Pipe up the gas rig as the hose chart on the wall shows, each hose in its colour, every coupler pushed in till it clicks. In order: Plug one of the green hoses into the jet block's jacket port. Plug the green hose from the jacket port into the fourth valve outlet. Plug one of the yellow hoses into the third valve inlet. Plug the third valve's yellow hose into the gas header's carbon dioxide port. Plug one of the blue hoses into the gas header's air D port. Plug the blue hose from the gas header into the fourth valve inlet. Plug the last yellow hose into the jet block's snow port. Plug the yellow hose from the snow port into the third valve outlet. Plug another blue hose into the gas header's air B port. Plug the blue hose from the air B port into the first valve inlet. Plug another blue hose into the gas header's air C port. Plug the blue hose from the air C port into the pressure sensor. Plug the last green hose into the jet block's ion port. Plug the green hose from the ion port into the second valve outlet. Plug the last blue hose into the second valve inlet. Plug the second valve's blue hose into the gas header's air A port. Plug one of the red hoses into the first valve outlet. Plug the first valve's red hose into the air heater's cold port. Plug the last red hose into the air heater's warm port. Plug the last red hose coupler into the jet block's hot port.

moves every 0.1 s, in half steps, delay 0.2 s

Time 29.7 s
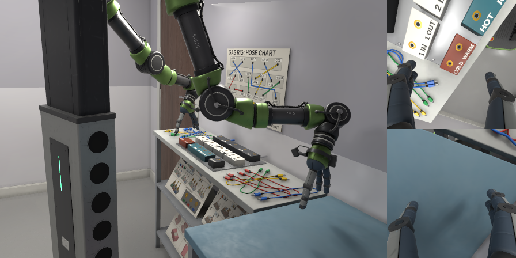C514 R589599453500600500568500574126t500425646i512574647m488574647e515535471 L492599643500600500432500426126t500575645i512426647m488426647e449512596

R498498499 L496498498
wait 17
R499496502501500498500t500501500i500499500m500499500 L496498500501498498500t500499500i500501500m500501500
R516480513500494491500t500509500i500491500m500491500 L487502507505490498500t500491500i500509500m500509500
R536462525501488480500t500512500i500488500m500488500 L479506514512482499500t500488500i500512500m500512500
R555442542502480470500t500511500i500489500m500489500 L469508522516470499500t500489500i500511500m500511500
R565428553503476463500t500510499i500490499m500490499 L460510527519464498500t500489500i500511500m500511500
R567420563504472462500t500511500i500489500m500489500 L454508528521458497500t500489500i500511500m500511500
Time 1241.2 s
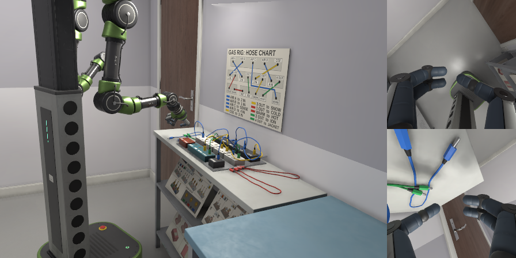C514 R476607683486572568403477504038t500472629i512527631m488527631e406556585 L363570743483594531594524477016t500517630i512484631m488484630e332556659

R552522513
R559506512
R561500513
R553498511
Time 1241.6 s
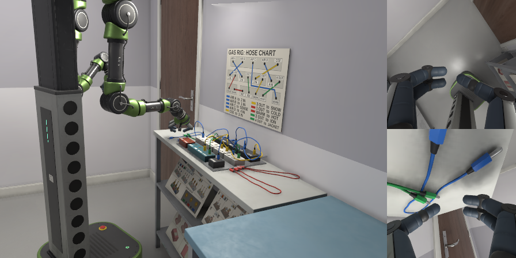C514 R483614686486576563401487493038t500472629i512527631m488527631e412557591 L363570743484594531594524477016t500517630i512484631m488484630e332556659

R543498508
R525498504
R513498502
hold
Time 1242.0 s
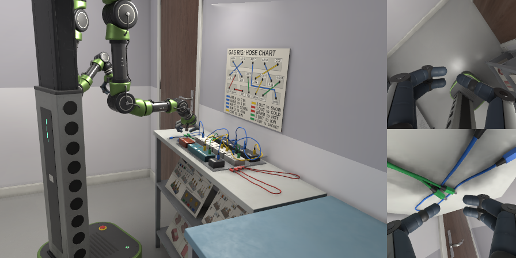C514 R491614688486576563401487493038t500472629i512527631m488527631e416557595 L363570743483594530594524477016t500517630i512484631m488484630e332556658

hold
hold
R500508500
R500516500
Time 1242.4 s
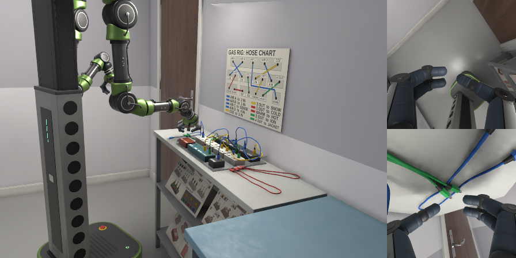C514 R492614688486576563401487493038t500472629i512527631m488527631e418557596 L363570743483594531594524477016t500517630i512484631m488484630e332556658

R501524498
R501524498
R499522497
R499518497
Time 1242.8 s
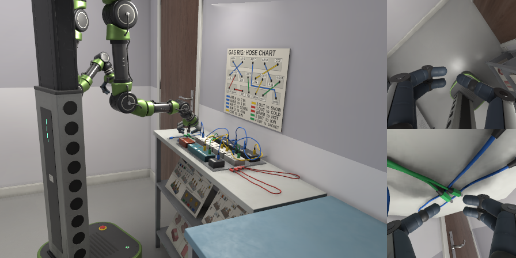C514 R493617688486576563401487493038t500472629i512527631m488527631e418557597 L363570743483594530594524477016t500517630i512484631m488484630e332556658

hold
hold
hold
hold
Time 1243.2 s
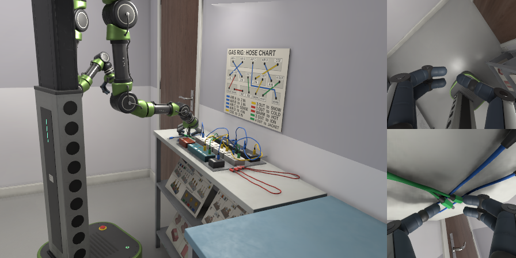C514 R493620688486576563401487493038t500472629i512527631m488527631e418557597 L363570743483594531594524477016t500517630i512484631m488484630e332556658

R498500499t500504500i500496500m500496500
Rt500505500i500495500m500495500
R498500499499500502500t500505500i500495500m500495500
Rt500505500i500495500m500495500
Rt500505500i500495500m500495500
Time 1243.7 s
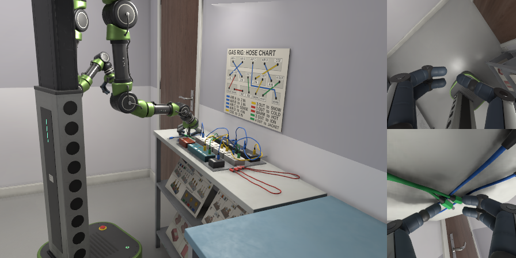C514 R492620688486576563401487493031t500476629i512524631m488524631e418557597 L363570743483594530594524477016t500517630i512484631m488484630e332556658

Rt500505500i500495500m500495500
R498500499499500502500t500505500i500495500m500495500
Rt500499500i500499500m500495500
Ri500501500m500495500
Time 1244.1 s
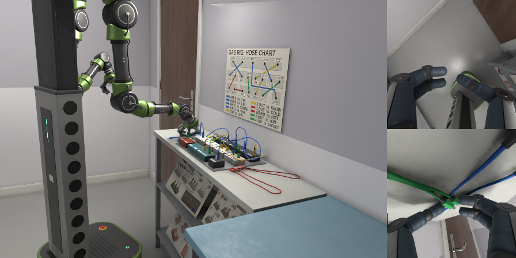C514 R492620688485577563401486493020t500481629i512519631m488518631e419557597 L363570743483594530594524477016t500517630i512484631m488484630e332556658

Rt500498500m500495500
R501500498m500495500
R501500498501500503500m500495500
Rm500495500
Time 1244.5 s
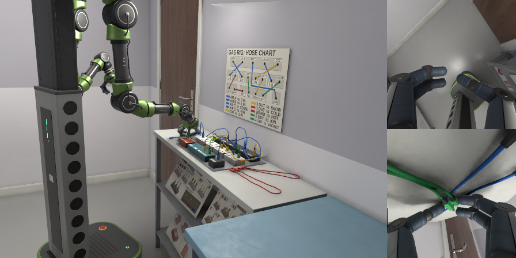C514 R492620688485577562401485494019t500480629i512519631m488513631e419557598 L363570743483594530594524477016t500517630i512484631m488484630e332556658

Rm500495500
Rm500495500
Rm500495500
Rt500502499i500498499m500499499
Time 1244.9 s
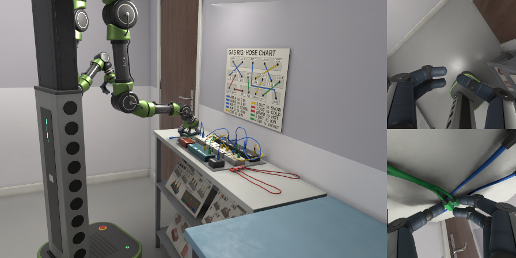C514 R493620688484576562401484493017t500480629i512520631m488508631e419557598 L363570743483594530594524477016t500517630i512484631m488484630e332556658

Rt500503499i500497499m500499499
hold
hold
Rm500499499
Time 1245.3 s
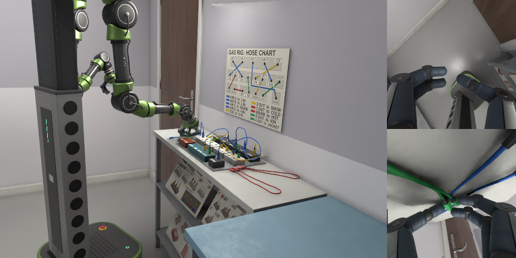C514 R493620688484576562401484493014t500481629i512518630m488505631e419557598 L363570743483594530594524477016t500517630i512484631m488484630e332556658

Rt500502499
hold
hold
Ri500498499
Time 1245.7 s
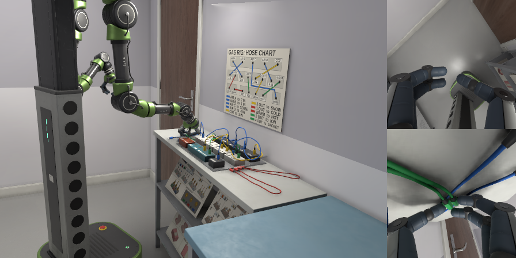C514 R493620688484576562401484493013t500482629i512518630m488505630e419557598 L363570743483594530594524477016t500517630i512484631m488484630e332556658

R498498499t500502499
R498492499i500497499m500499499
R498486499t500503499
R496478503
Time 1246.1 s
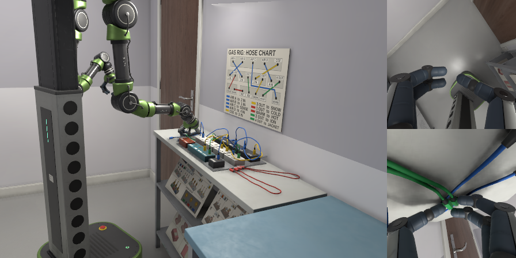C514 R493620688484576562401484493012t500482629i512518630m488505630e419557598 L363570743483594530594524477016t500517630i512484631m488484630e332556658

R493472505m500499500
R488472510t500502500i500498500m500498500
R487474512t500502500i500498500
R488482510t500501502i500498501m500498501
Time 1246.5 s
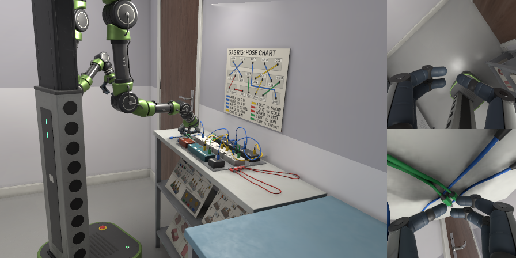C514 R492617688484576562401484494008t500484628i512516630m488504629e419557598 L363570743483594530594524477016t500517630i512484631m488484630e332556658

Rt500503502i500496501m500497502
Rt500503501i500496501m500497501
Rt500505500i500495500
R498498499t500505500i500495500
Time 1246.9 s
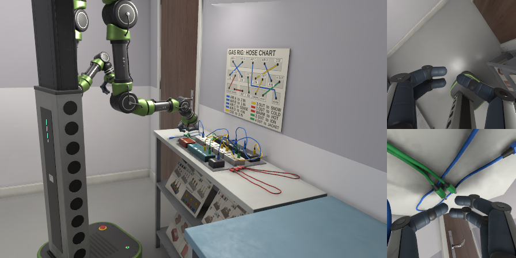C514 R491614690484576562401484494004t500486629i512513630m488502630e418557597 L363570743483594530594524477016t500517630i512484631m488484630e332556658

Rt500505500i500495500
Rt500505500i500495500
Rt500501500i500499500m500503500
Rt500502498i500499499m500502499
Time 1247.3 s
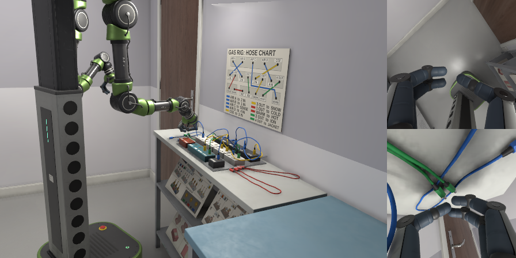C514 R490614690484576562401484493000t500491630i512508631m488501631e418557597 L363570743483594530594524477016t500517630i512484631m488484630e332556658

R501500498499502502500t500501499
R509504500498506504500t500498500i500503500m500504500
R517506502496510507500t500493500i500508500m500510500
R521508504495514511500t500490500i500510500m500512500
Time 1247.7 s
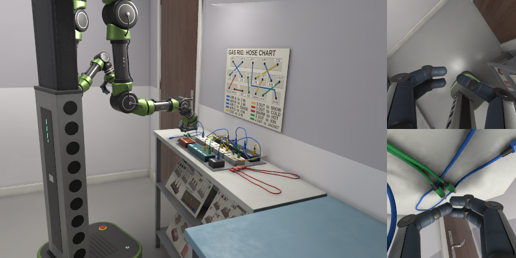C514 R491614690484576562401484494000t500493629i512505630m488503630e419557598 L363570743483594530594524477016t500517630i512484631m488484630e332556658

R522508505495514511500i500508500
R522508505494516512500
R521508504495514511500
hold
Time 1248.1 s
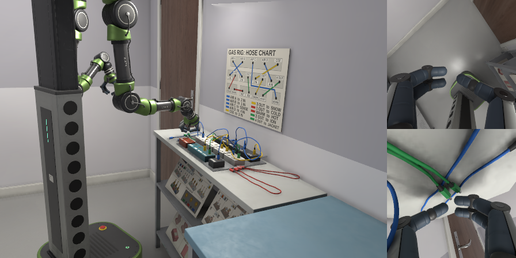C514 R494615691484577562402479501012t500485629i512514630m488514630e421557600 L363570743483594530594524477016t500517630i512484631m488484630e332556658

R507502499
hold
hold
hold
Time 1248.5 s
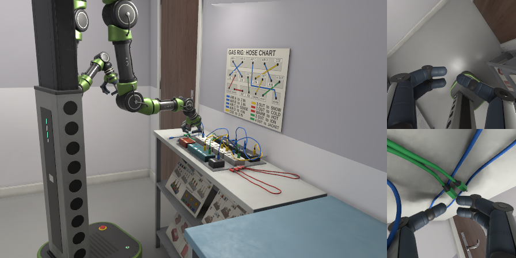C514 R496617692484578561404475507016t500483629i512516630m488516631e424557602 L363570743483594530594524477016t500517630i512484631m488484630e332556658

hold
hold
hold
hold
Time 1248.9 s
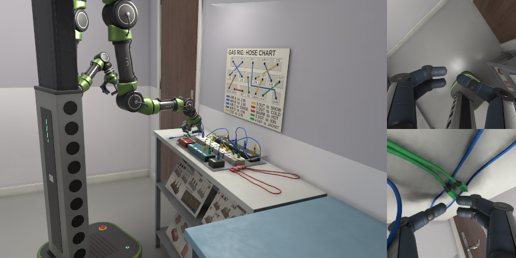C514 R496617691484578561404475507016t500483629i512516630m488516631e424557602 L363570743483594530594524477016t500517630i512484631m488484630e332556658

R498504499
R498510499
R498514499
R498514499
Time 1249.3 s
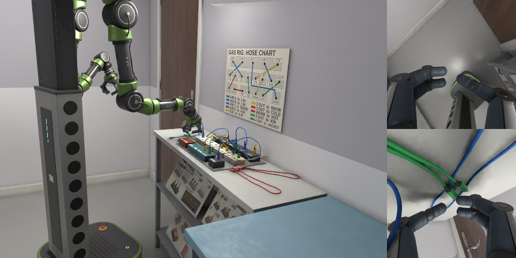C514 R496617692484578561404475507016t500483629i512516630m488516631e424557602 L363570743483594530594524477016t500517630i512484631m488484630e332556658

R500510500
R500508500
R499508497
R499508497
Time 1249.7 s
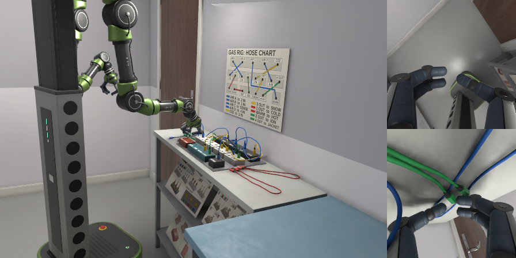C514 R496619692484578561404475507016t500483629i512516630m488516631e425557603 L363570743483594530594524477016t500517630i512484631m488484630e332556658

R501506498
R503504499i500500501
R504504500
R504504500
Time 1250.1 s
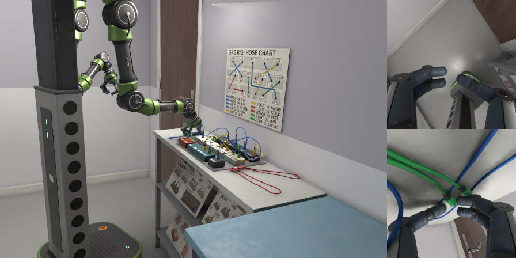C514 R497620692484578561404475507016t500483629i512516630m488516631e425557603 L363570743484594531594524477016t500517630i512484631m488484630e332556658

R501502498
R497502496t500499501
R495502493
R496502491
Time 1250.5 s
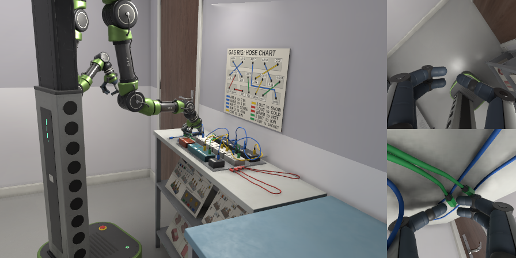C514 R497620692484578561404475507015t500484629i512516631m488516631e426557603 L363570743483594530594524477016t500517630i512484631m488484630e332556658

R498502490t500498501
R498502490
R499502493
Rt500498502
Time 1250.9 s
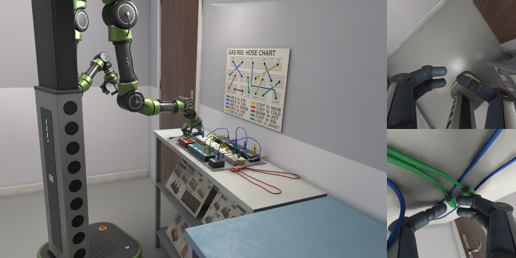C514 R497620691484578561403475507015t500484629i512516631m488516631e425557603 L363570743484594530594524477016t500517630i512484631m488484630e332556658

hold
hold
hold
hold
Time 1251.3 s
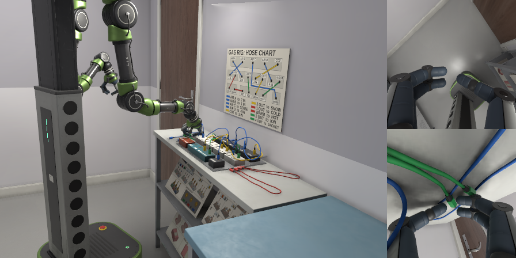C514 R497620691484578561403475507015t500484629i512516631m488516631e425557603 L363570743484594530594524477016t500517630i512484631m488484630e332556658

R499504497500504504500t500501501i500497500m500497500
R499504497499508506500t500505500i500495500m500495500
R500506496499512511500t500505500i500495500
R498506495499514511500t500505500i500494500m500495500
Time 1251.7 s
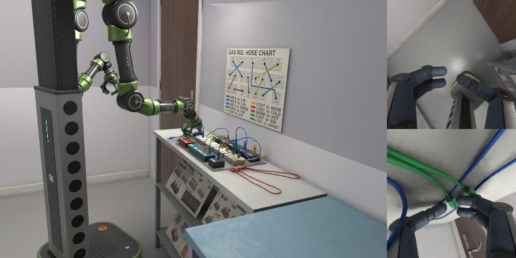C514 R497620691484578561404475507014t500484630i512516631m488515631e425557603 L363570743484594530594524477016t500517630i512484631m488484630e332556658

R498506495498516513500t500499500i500499499m500495500
R497508496497516510500t500499500i500500499m500498500
Rt500502499i500496498m500499499
R497506496
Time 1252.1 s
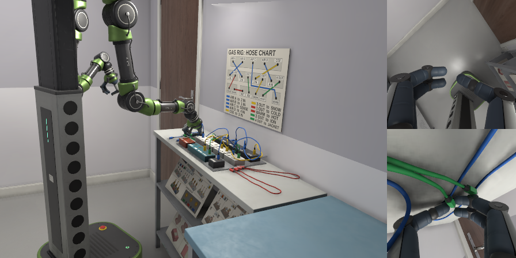C514 R498620691485577562406470514005t500489629i512512632m488510631e426557603 L363570743483594530594524477016t500517630i512484631m488484630e332556658

hold
hold
hold
hold
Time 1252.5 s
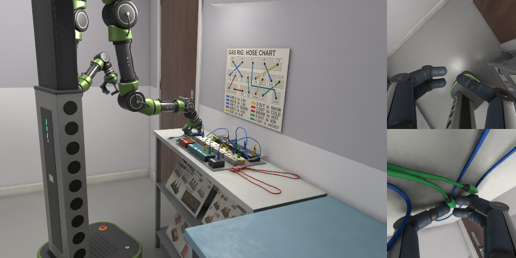C514 R498621691486578561407468519004t500490628i512513632m488509630e426557604 L363570743484594530594524477016t500517630i512484631m488484630e332556658

hold
Rt500504499i500494497m500498499
Rt500507496i500491495m500496497
Rt500509494i500489494m500494496
Rm500495497
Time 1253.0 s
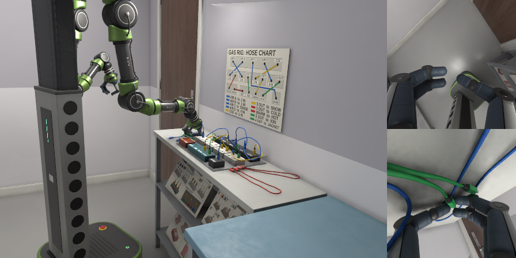C514 R498621691486578561407468519003t500490628i512513632m488508629e426557604 L363570743484594530594524477016t500517630i512484631m488484630e332556658

R495498497501500503500m500497499
R495490497
R494480499
R491470504500500500500
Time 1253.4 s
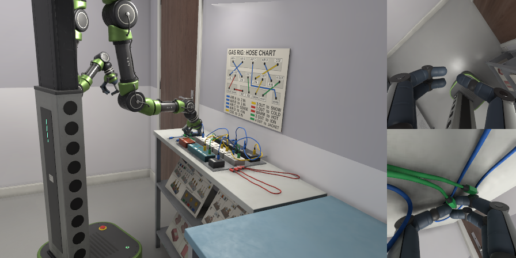C514 R498621690485578561408467519000t500492627i512513631m488503626e426557604 L363570743483594530594524477016t500517630i512484631m488484630e332556658

R487470507
R485474508
R488482505
hold
